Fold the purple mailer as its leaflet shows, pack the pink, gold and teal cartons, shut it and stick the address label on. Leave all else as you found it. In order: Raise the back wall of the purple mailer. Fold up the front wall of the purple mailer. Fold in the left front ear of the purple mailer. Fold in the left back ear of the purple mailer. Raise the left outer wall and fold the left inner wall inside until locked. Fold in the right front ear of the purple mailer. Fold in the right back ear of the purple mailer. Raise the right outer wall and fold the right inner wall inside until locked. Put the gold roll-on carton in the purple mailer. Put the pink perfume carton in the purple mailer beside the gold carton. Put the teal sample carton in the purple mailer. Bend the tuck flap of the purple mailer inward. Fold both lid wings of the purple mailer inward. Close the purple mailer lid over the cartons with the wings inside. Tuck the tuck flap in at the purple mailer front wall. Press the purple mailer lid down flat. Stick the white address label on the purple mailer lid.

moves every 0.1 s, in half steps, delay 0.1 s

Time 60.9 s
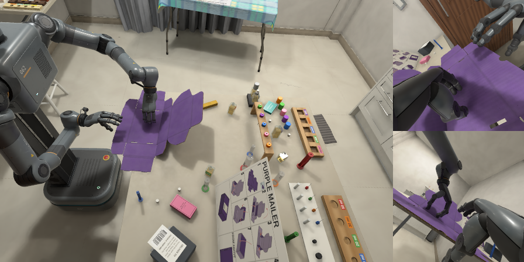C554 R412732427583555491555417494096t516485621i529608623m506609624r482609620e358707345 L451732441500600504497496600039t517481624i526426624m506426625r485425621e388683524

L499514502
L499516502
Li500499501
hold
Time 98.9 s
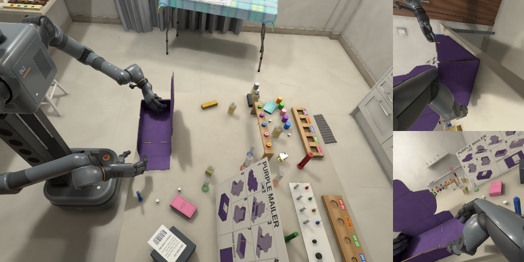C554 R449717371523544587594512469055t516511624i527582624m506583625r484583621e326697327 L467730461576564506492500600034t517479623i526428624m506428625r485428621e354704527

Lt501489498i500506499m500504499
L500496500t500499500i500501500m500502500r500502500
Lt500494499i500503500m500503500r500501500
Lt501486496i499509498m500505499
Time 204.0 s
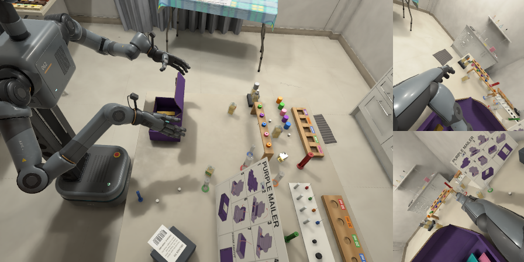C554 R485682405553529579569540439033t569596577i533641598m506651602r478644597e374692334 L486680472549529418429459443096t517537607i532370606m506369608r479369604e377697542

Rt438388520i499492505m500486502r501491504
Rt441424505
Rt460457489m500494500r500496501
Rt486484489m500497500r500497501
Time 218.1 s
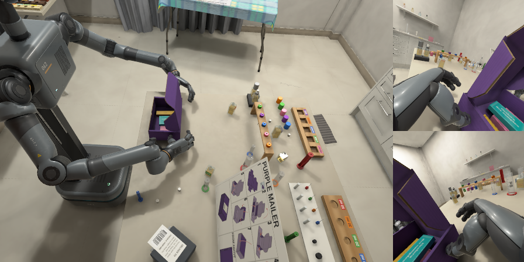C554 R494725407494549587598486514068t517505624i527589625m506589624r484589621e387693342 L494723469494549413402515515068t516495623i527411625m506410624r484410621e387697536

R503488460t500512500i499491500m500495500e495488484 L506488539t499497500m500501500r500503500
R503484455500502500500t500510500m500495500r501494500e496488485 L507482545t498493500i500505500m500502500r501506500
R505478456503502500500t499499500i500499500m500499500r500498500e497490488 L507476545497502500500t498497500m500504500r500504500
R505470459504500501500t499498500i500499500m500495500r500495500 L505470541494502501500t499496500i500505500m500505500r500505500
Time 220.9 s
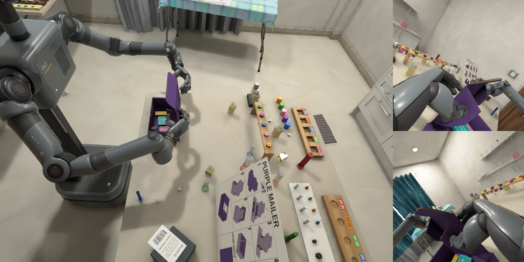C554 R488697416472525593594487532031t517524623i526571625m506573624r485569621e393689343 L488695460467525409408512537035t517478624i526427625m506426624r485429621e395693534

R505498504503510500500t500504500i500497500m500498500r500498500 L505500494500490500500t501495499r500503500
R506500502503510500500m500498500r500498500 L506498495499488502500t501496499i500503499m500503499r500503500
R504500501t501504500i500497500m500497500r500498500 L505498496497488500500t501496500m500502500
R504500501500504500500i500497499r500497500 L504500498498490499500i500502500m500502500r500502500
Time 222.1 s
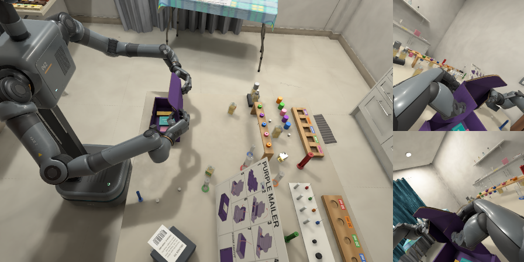C554 R490696417480523595596487523016t517532622i525565624m506565623r486562621e390690342 L491695458479524405404513525022t516472623i525433625m506434624r486437621e392695535

Ri500494499m500498500 Lr500501500
Rt500506499i500493499r500499500 Lt501494499m500501500
Rm500498500r500499500 Lt501493498i500504499r500501500
Rt500507499r500498500 Lt501492498m500502499
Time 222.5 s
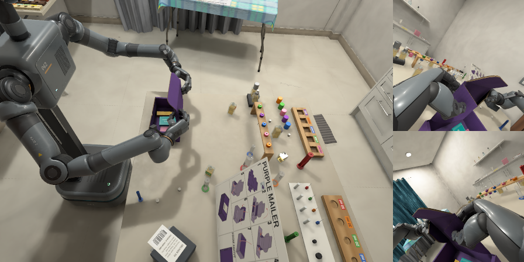C554 R490696417480523595596487523012t517534622i525563624m506563623r486561621e390690342 L491695458479524405404513525020t517471623i525434624m506435624r486438621e392695535

Rt501507498i500493498m500498500r500498500 Lt501491498i500505499r500502500
Rt501507498i499493498m500497499r500498500 Lt501491498m500502499
Ri499492498r500498500 Lt501491498i500505499
R500500500r500498500 Lt501491498i500506499m500502500r500503499
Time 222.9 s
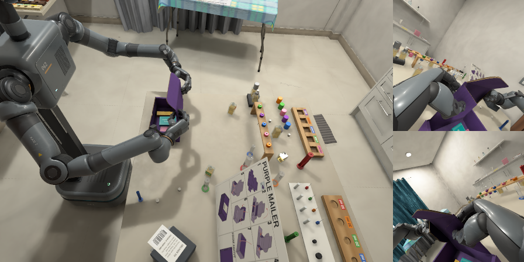C554 R490696417480523595596487523008t517537622i525562624m506562624r486559621e390690342 L491695458479524405404513525016t517469622i525436624m506436624r486438621e392695535

Rt500506498m500498500 Lm500502500r500504499
Li500506499m500502500
Rr500499500 Lt501492498i500506498m500503500
Rt501507498m500499500 Lr500503499
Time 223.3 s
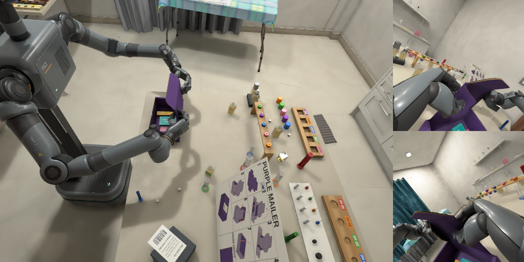C554 R490696417480523595596487523005t517538622i525559624m506559623r487557621e391690342 L491695458479524405404513525011t517465622i525438624m506438624r486440621e392695535

R498500499r500499500 L499500502t501492498i500506498r500503499
R494502498499500494500m500498500 L493500502499500494500r500503499
R488504499500500487500r500498499 L488502503500500487500m500502499
R483506500500500477500i500494499m500498499 L482506501500500480500i500506499r500503499
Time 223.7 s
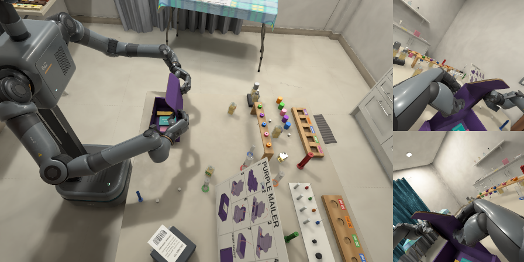C554 R490696417481524595596486523005t517538622i525559624m506559624r487557621e390691342 L490695458479524405404515525008t517464622i525439624m506439624r486441621e391695535

R477508500499500472500 L477508500500500473500m500503499
R476510499499500472500m500498499 L474512501500502470500t500493498
R476510499499500472500t500508497 L476514502499502472500e473520490
R477512500500500470500t500508498 L476514502499500472500t500493498i500506498
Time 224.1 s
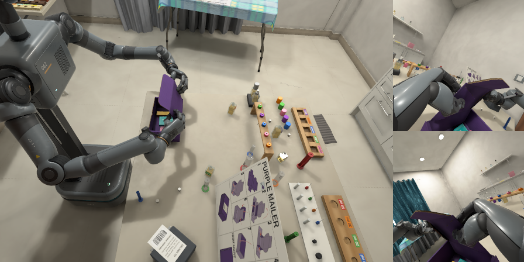C554 R486698417486528595592468523004t517538622i525559624m506558623r487556620e385695343 L486696458484527405409532525006t517463622i525440624m506440623r486442621e386700533

R477514500500500470500i500494498 L476516502500500470500
R477514500500500470500 L477518500500502470500i500507498m500503499
R480516500498500469500e479520514 L479520502499502472500
R482516501498500469500 L479522502499500472500
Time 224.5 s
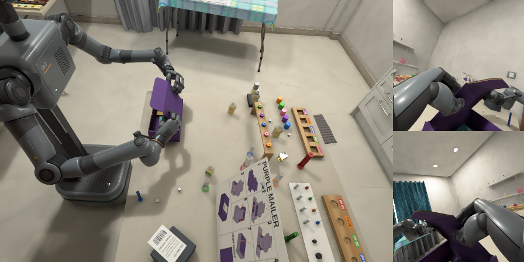C554 R480700417492530595583449523004t517538623i525558624m506558623r487556620e379701347 L481699458490529405418552524005t517462622i525440624m506441623r486443620e381704529

R482518501499500472500t500509497m500497499 L480522500499500472500
R483518500499500472500 L482522501500502470500
R484518501500500470500 L482524501500502470500
R484520501500500470500 L484526501499500472500
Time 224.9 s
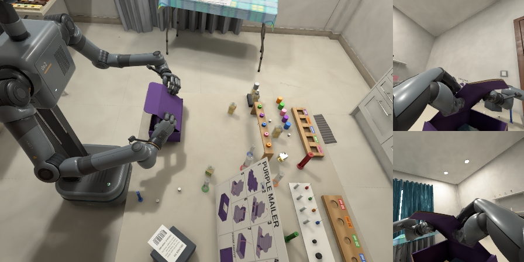C554 R476704417499533594570433524004t517538623i525558624m506558623r487556620e375705351 L477702459497530405432569524004t517461622i525441624m506441623r487443620e377708524

R484518501499500472500 L484526501500500473500
R489514502498498476500 L489522502500500477500
R493512500500498483500 L492518501500502483500
R497506500
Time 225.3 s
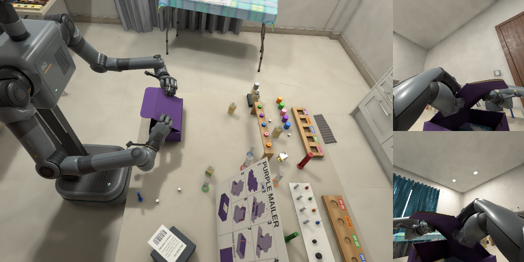C554 R473707417506533594555420524004t516537623i525558624m506557623r487556620e373708356 L474706459503529404447581523004t517461622i525441624m506441623r487443620e375711519

R499500502500500497500 L500508500501500498500m500503499
hold
hold
hold
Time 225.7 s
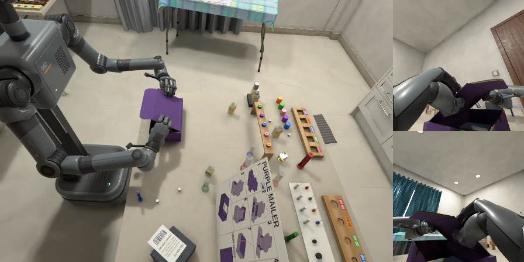C554 R473708417507533594551418525004t516537623i524558624m506557623r487556620e372709357 L474707459504529404450584523003t517461622i525441624m506442623r487443620e375711518

Lt499495499
hold
R502498501 Li500507498
Lt500494498
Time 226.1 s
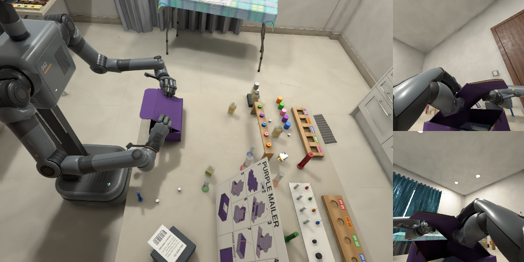C554 R473708418507533594551418525004t516537623i524558624m506557623r487556620e372709357 L474707459504529404450584523003t517461622i525441624m506442623r487443620e375711518

Lm500503499
L500506500
hold
R503500500t502515495i500493498m500497499 L501504498t500489495i499511496m500505498r500502499
R504500498500500503500t502516494i500492497m500496498 L502502497503500502500t501485494i499513495m500506498
R505498496500498503500t501508498i500496499m500498500 L504500495505500504500t500493498i500506498m500503499r500501500
R505498494500496503500t500499500i500500499m500501500 L503500492506502505500t500500501i500499500m500499500r500499500
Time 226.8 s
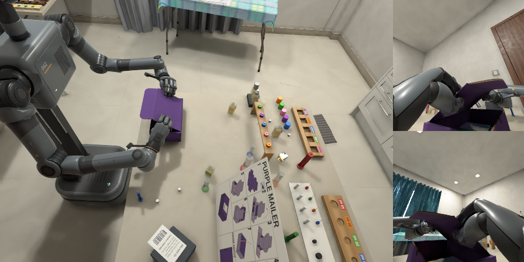C554 R473708417507532594552418524003t516538623i524558624m506557623r487556620e373709357 L474707459504530405450583524002t517460622i525442624m506442623r487444620e375711518

R506498492498496503500i500501500r500501500 L503500492508502503500t500501500i500498500m500498500r500498500
R502502494495496504500t500499500i500502500m500502500r500502500 L500502493508504503500t500502500i500498500m500497500r500497500
R498504496493494502500t500501500i500499500m500500499r500501500 L498504496509504502500t500499499i500501500m500501500r500500501
R497506498493494500500t500501500i500500499m500501500r500501500 L497506500509506502500t500499499i500501500m500501500r500500501
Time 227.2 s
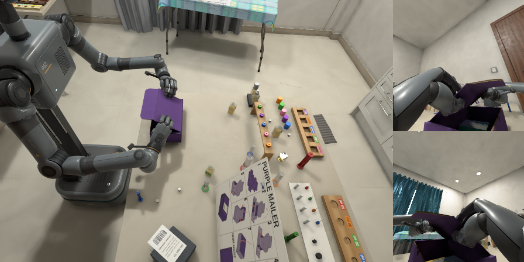C554 R474708416503535594553420528008t516535623i525560624m506559624r487557620e375708356 L474707458501535406448580529009t517464623i525438624m506439623r486441620e376710520

R496506495491496498500t500496499i500505500m500505500r500505500 L498504503507506500500t500505500i500496500m500495500r499494500
R496504492491496498500t500488499i501513500m500513501r499513500 L495504506508504499500t500513500i501489500m500488500r499486500
R491502488493494500500t501494499i501506500m500507500r499507500 L492502511508504499500t500508500i501494499m500493500r499492499
R484500485493494500500t501490500i501509500m500509501r499510500 L484500515508506499500t501512500i501492499m500490500r499491500
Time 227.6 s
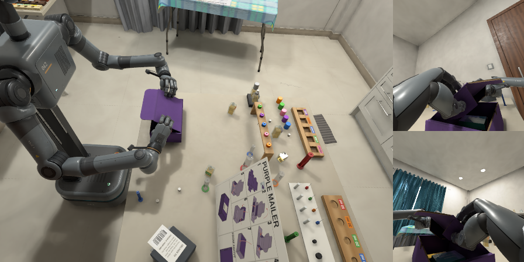C554 R473709415500540592551421535024t516527623i525568624m506567624r486565620e376706354 L473708459498540409450579536024t517472623i526430625m506431624r486432621e377709522

R479500484491496496500t501493500m500504500r500505501 L480500517508506496500t500506500m500497500r500498500
R479500484488494493500t501490500i501509500m500506501r499508500 L481500516510506493500t500507501i501493500m500494501r500494501
R485504486486490489500t500496501 L488502513516510489500m500498501
R493506490479488484500e516480479 L493506510521512486500t500502500r500497500e516480525
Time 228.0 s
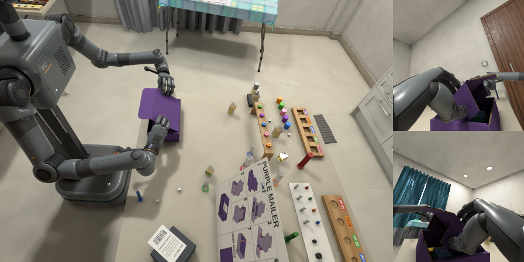C554 R469709412498546589548423541039t517519623i526576625m506573624r485572621e374705350 L470708462496546411453578542038t517480623i526424624m506426624r485428621e375708526

R498510493476488482500i500499500r500501500e518478479 L497508508525514484500
R496510495474488481500t500501500 L495508506527512480500i500501500
R495510496475488484500i500496500 L495508506523510482500i500503500
R496506495480492487500 L496506505518508486500i500504500
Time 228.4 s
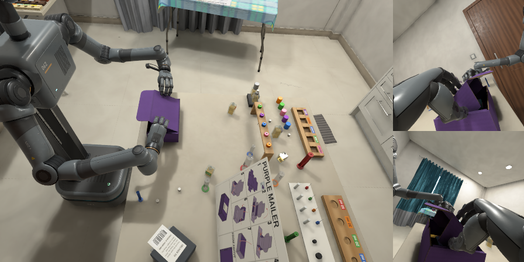C554 R468712410497560580534426558044t517518624i527580625m506576625r485575621e377701346 L468710464495561421468574559043t517482623i527420624m506424625r485425621e379704531

R500504497489496492500i500495500 L499504502512506491500i500504500
R498504499495498496500i500495500 L500502500i500504500
Li500504500
R500500500i500496500 Li500504500
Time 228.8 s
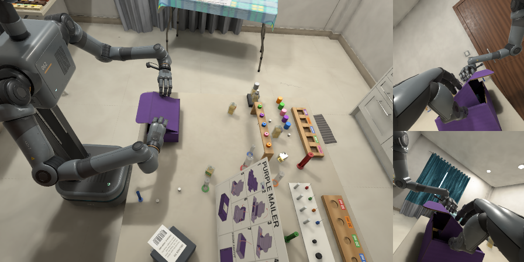C554 R467713409498568573526430566042t517518624i526577625m506576625r485575621e379699344 L468711465497568427476570567041t517481623i526422625m506424625r485425621e380702532

hold
Ri500497500 L503494502501500506500t500501500i500501500r500499500
L508486503502500514500
L517474510502502524500t500504500i500496500m500496499r500496500
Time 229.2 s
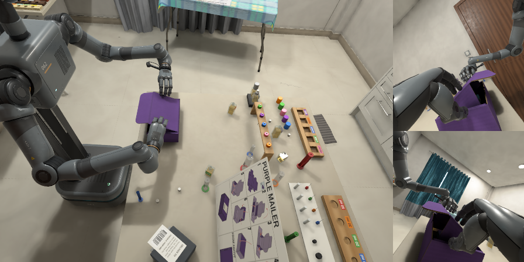C554 R467713409498568573526430566041t517518624i526575625m506576625r485575621e379699344 L468711465495569427473569567040t517482623i526425625m506424625r485425621e381702533

L526464522501500533500
L531460533501496536500t500505501i501495500m500495500r500495500
L529464539498492533500t500505500i500495500m500496500r500495500
L525474536502486534500t500505500i500495500m500496500
